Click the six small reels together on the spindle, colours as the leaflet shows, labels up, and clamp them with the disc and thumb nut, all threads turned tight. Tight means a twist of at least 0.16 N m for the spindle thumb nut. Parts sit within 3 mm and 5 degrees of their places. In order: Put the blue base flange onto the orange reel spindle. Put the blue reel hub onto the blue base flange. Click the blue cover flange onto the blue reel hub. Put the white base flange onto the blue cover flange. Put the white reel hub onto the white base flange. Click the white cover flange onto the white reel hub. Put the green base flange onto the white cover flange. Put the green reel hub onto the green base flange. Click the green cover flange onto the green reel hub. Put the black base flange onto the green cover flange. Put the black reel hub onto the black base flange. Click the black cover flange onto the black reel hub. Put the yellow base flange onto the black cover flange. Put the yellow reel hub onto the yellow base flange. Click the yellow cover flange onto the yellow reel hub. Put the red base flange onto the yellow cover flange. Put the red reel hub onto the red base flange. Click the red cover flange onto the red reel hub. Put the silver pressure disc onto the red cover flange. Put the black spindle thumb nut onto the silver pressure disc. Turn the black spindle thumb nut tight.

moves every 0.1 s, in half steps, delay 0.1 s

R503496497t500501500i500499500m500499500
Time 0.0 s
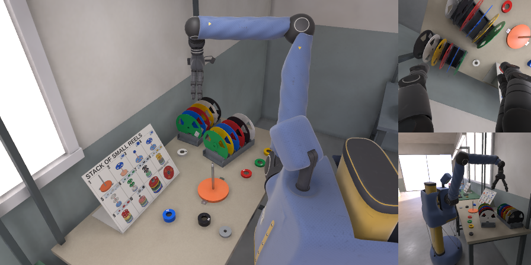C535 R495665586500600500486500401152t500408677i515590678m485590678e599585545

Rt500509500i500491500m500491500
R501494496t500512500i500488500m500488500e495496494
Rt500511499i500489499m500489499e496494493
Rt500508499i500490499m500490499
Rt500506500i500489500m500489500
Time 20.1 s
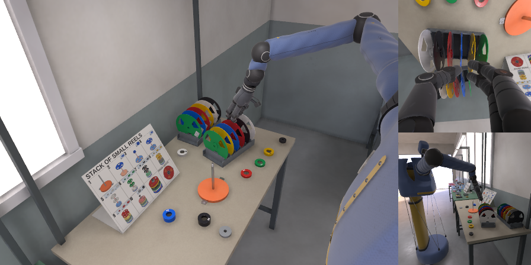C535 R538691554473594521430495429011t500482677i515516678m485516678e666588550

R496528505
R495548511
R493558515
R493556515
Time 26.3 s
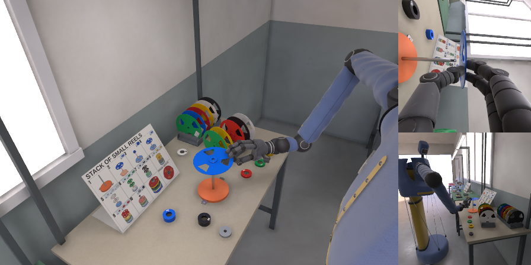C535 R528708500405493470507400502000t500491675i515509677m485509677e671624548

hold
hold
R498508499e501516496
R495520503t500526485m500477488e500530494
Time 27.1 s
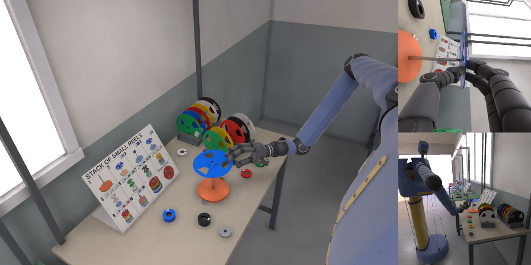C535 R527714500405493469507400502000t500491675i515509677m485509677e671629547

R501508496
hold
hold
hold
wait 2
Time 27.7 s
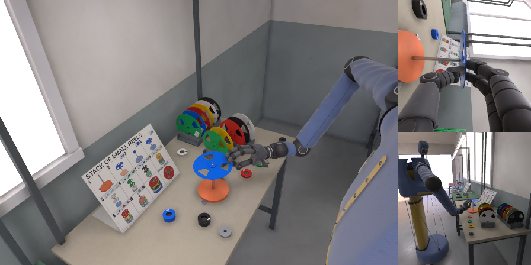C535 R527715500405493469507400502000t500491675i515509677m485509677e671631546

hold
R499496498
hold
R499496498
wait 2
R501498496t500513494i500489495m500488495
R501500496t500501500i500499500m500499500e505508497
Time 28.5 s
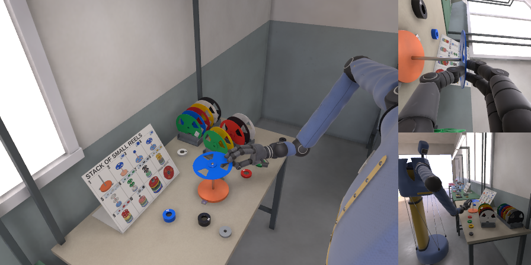C535 R527715500405493469507400502000t500491675i515509677m485509677e671631546

Rt500499500i500501500m500501500e506510495
R501498498t500498500i500502500m500503500
Rt500497499i500503499m500503499
Rt500492499i500507499m500507499
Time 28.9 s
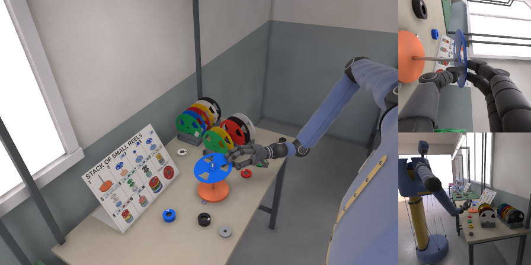C535 R527716500405493469507400502001t500488676i515511678m485512678e672632546

Rt500491500i500507500m500507500
R501498498501500498500t500494501
R499510498502500492500e511498499
R499524496505500483500
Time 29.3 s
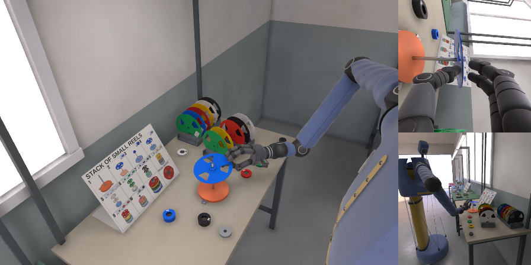C535 R527716500405494469506400502016t500480676i515518677m485519678e672632546

R497538495508500473500
R497546495512500468500
R495552494513500464500
R495554494511500464500
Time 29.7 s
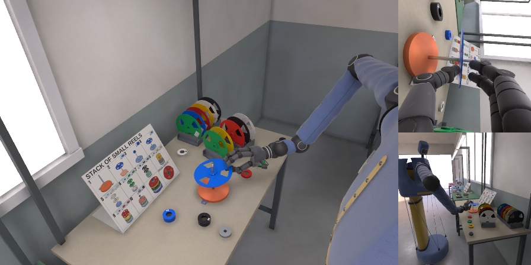C535 R526724500405511470490401497018t500479676i515519678m485519678e674629546

R495550496510498466500
R495548496510498466500e481480507
R495546496512500468500
R495544494511500470500
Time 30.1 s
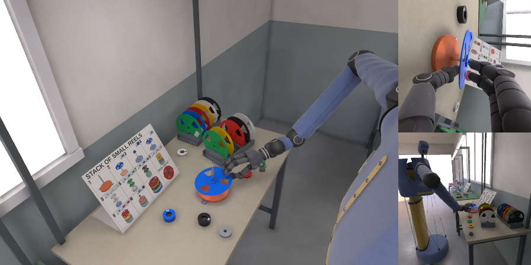C535 R526737499411535471466406489018t500479676i515519678m485519678e673625547

R502538494507500475500
R507526498505500483500
R516518503503500490500
R520512504
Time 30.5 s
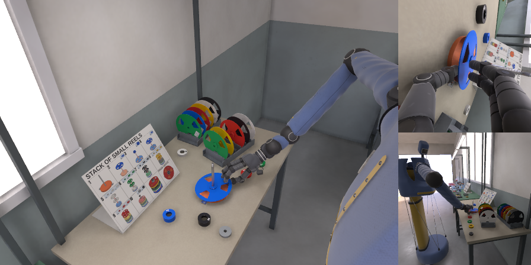C535 R526745499418550473452413485018t500479676i515519678m485519678e669623548

R524506505
R522502504
R524500505e527502493
R522498504e529504492
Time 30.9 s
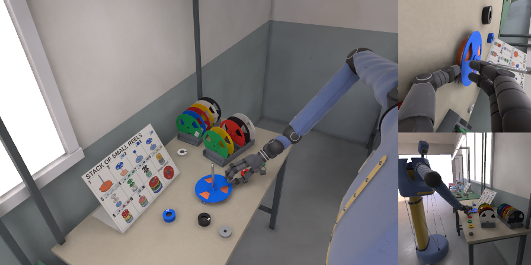C535 R530748501419553474450415484017t500479676i515519678m485519678e672623547

R516498503
hold
hold
hold
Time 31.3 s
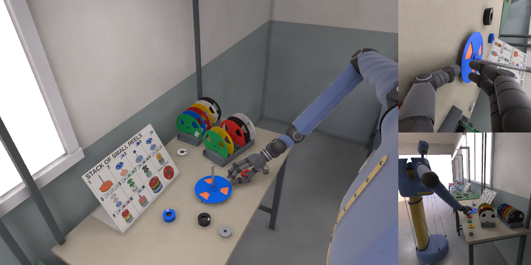C535 R533748502419553474450415484017t500479676i515519678m485519678e676623546

R510482501t500495500i500505500m500505500
R522466504t500485500i500514500m500513500
R527454506502498499500t500479500i500521500m500520500
R523452501504498499500t500479500i500521500m500521500
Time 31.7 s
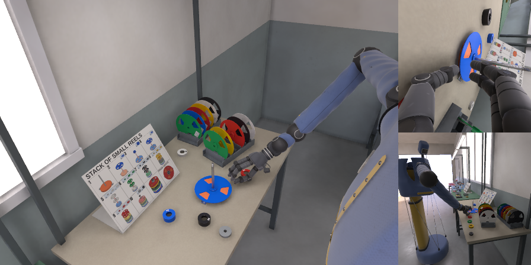C535 R535746502419553474450415484023t500476676i515521678m485522678e680621546

R500460485509494498500t500487500
R475470463516488496500t500494500i500507500
R446476444525480493500
R428480428532476491500e418502523
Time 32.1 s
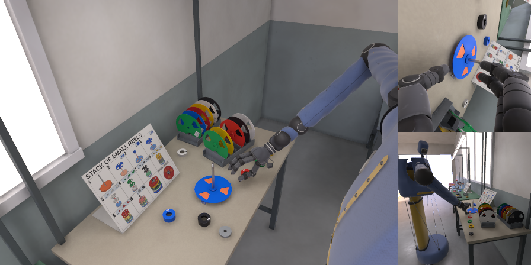C535 R536737500421556474449417476068t500453677i515544678m485544678e684618545

R415486420536474490500e385500528
R409490414536474490500
R404492415536472490500
R404496415536472490500e352526508
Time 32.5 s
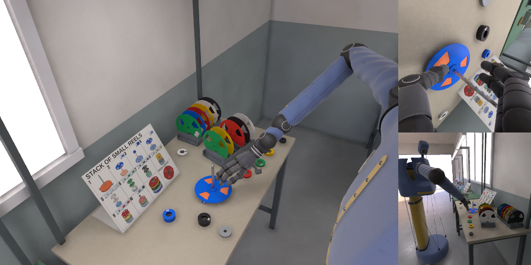C535 R519735485430567475452430448069t500453677i515545678m485545678e661619550

R400496422538472491500e359550495
R397498427538470491500e363572482
R389498438538466491500e363584469
R386500447537464488500e359578462
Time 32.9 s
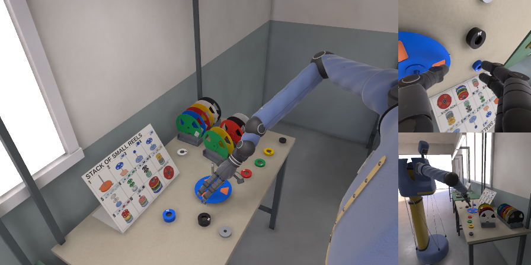C535 R498735469439577480462450422070t500453677i515545678m485545678e630628550

R386500455536462490500e346544456
R387498460534462489500
R401498468530468490500
R420496474525474493500
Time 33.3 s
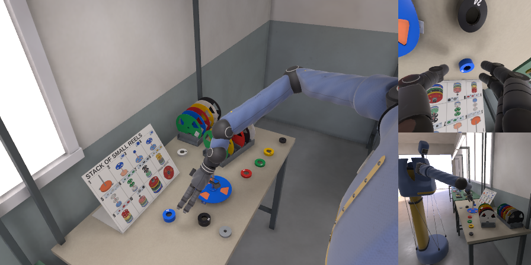C535 R474736460450585486485475404070t500453677i515545678m485545678e598638541

R443496481520482496500
R464496487513488498500
R483498493
R497498497502498499500
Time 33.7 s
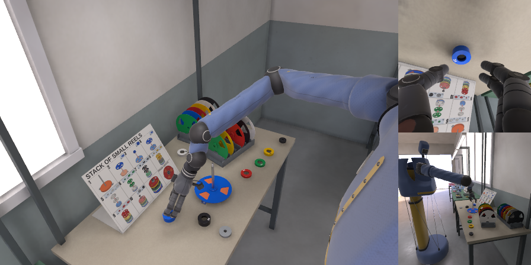C535 R460736456455589491499489401070t500453677i515545678m485545678e579635534

R501498498
hold
hold
hold
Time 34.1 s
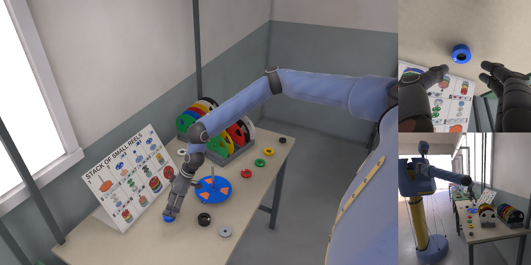C535 R460737456456589491500490401070t500453677i515545678m485545678e578634534

hold
R494510498
R489524501
R485536502e494518492
R484540504e494518492
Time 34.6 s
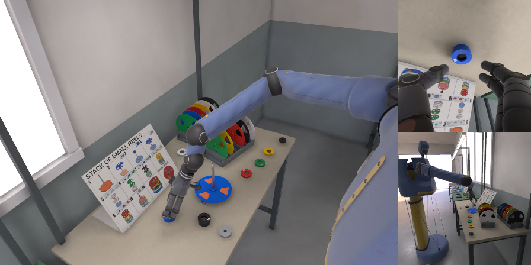C535 R459739456456589491500490401070t500453677i515545678m485545678e577636533

R489536501
R496530499
R499524498
R501520498
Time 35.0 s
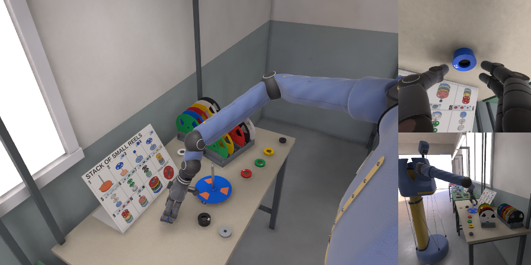C535 R456747457456589491500490401070t500453677i515545678m485545678e576639531

R502512499
hold
hold
hold
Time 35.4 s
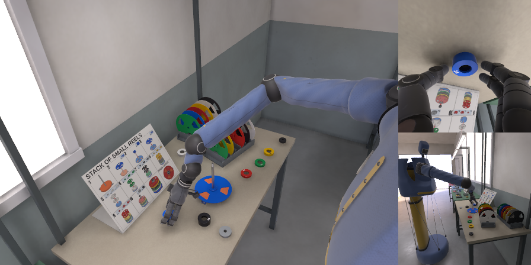C535 R456750457456589491500490401070t500453677i515545678m485545678e576642531

R499500498t500508500i500492500m500492500
R499502498t500512500i500488500m500488500
Rt500512500i500488500m500488500
R501500496t500502500i500499500m500499500
Rt500506498i500496499m500497499
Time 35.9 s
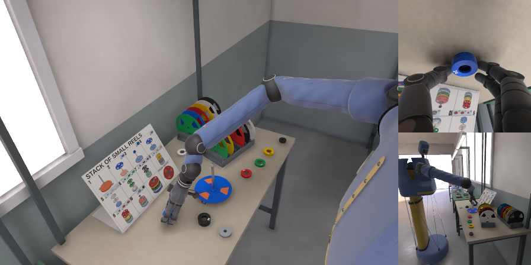C535 R456751457456589491500490400049t500463677i515536678m485534678e576642530

Rt500511497i500492498m500494498
Rt500513497i500489498m500491498
hold
Rt500512497i500486497m500494499
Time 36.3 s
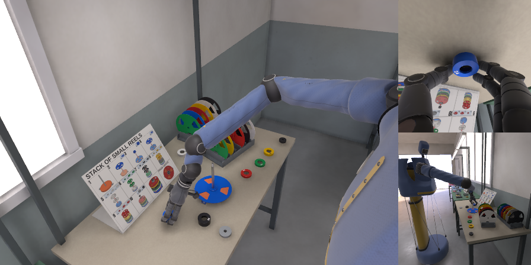C535 R456751457456589491500490400044t500466676i515536678m485530676e576642530

R501494498i500485497
R501480498t500512497
R501462498
R501456496
R501460496
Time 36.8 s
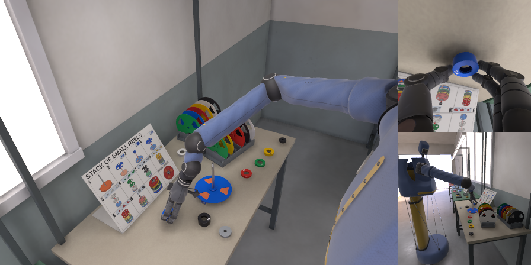C535 R456747457455589491500490401044t500466676i515536678m485529676e576640531

R501474496e499484504
hold
hold
hold
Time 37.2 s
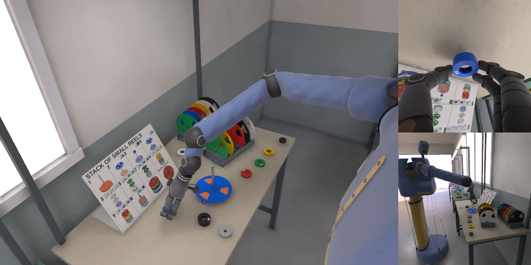C535 R456742457455589491500490401044t500466676i515536678m485529676e576637532

hold
R502478501
R511456505500502500500
R532438520
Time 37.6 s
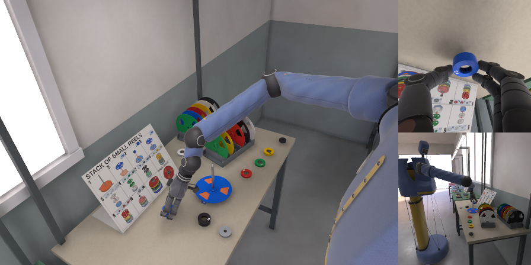C535 R456741457456589491500490401044t500466676i515536678m485529676e576636532

R554432535500502500500
R572424553500504500500e581452549
R582420560500504500500e592448548
R588420562500504500500e603446547
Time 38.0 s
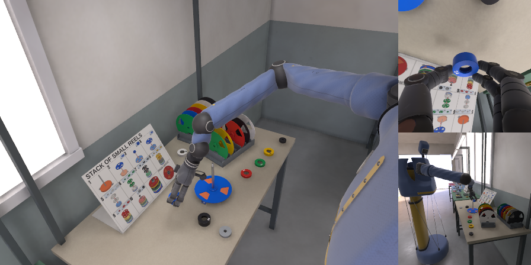C535 R466727465455589492497490401044t500466676i515536678m485529676e587628540

R588422562499504498500
R587422564499506498500
R589426564
R591434565500504500500e622458524
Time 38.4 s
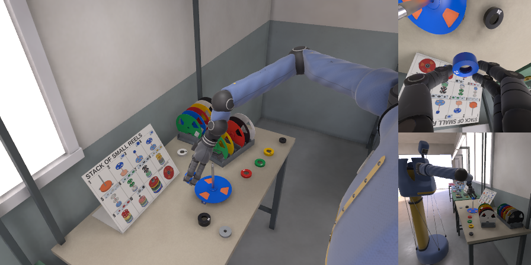C535 R485711478454589493494489401044t500466676i515536678m485529676e609618548

R588448562498504499500e622468518
R574472551498504501500e610482510
R556496538
R530516519
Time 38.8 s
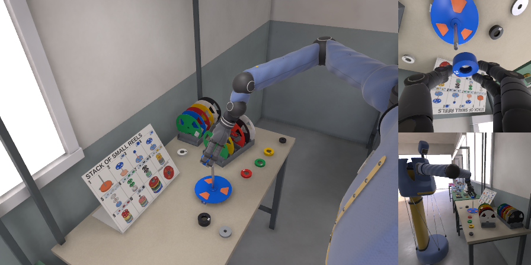C535 R502701491453588494491488401044t500466676i515536678m485529676e634611552

R509526505
R501522498
hold
hold
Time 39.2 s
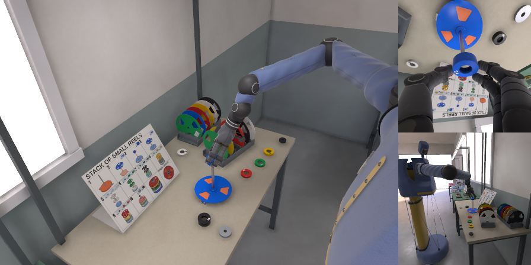C535 R506705494453588493491488401044t500466676i515536678m485529676e639613552

hold
hold
hold
hold
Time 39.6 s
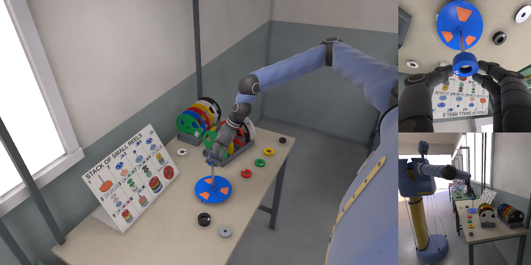C535 R506705494453588494491488401044t500466676i515536678m485529676e639613552

hold
R502516499
R504538499
R504562499
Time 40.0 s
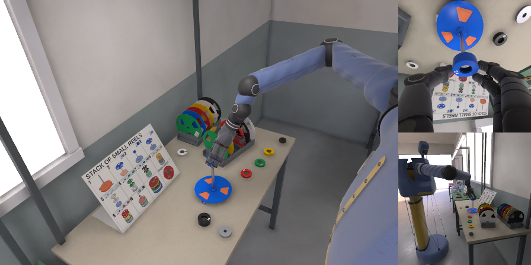C535 R506708494453588494491488401044t500466676i515536678m485529676e639613552

R501578498e504538495
R501588496e500538494
R501588496e500540494
R501588496e502542494
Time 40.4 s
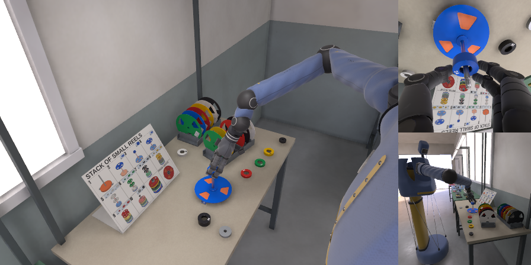C535 R506725495454588493491488401044t500466676i515536678m485529676e639620552

R502582499501502502500
R502564499
R501546498502500501500
R501522496
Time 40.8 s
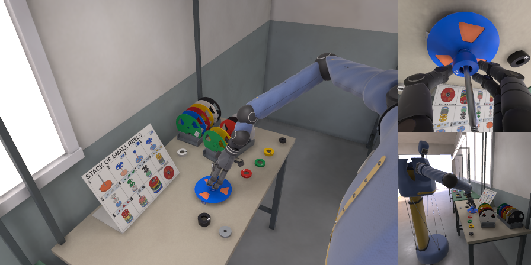C535 R507741495453588494490488401044t500466676i515536678m485529676e638628550

hold
hold
hold
hold
R499506498t500518495i500480495m500490497
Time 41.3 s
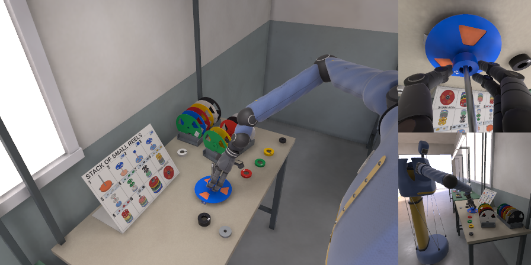C535 R507743494453588494491489401044t500466676i515536678m485529676e637630550

R497512495t500522494i500478494m500487497
R499514496i500477494
R501512496502500501500
R501512496t500520494i500478494m500489497
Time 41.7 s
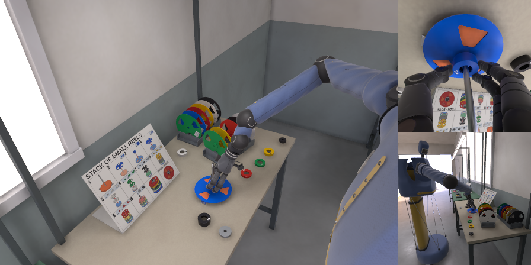C535 R506745494453588494491489401042t500466676i515535678m485528676e637631549

R501512496t500519495i500479495m500490498
R501510496t500518495i500480495m500491498
R503514497i500481495
R503514497t500517495m500491497
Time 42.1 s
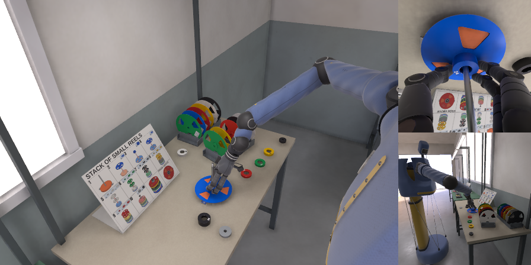C535 R506747494453588495491490401043t500466676i515535678m485528677e636633549

Rt500518495i500484497m500491498
hold
hold
R503504497t500509498i500491499m500495499
R503496497t500499500i500499500m500499500
